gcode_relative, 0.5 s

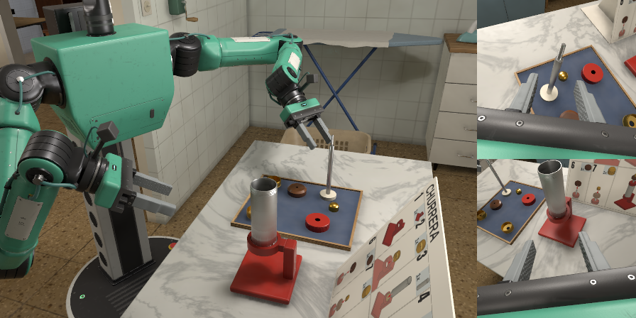R 613 -176 233, 41 75 -53, 88 -48 0, 59. L 575 326 163, 79 -11 -61, -13 -99 1, 50. Base. Camera 1165 -476 633, -67 58 -47, 67 74 -3

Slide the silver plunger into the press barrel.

T2 G91 G1 X13.6 Y-0.6 Z-3.6
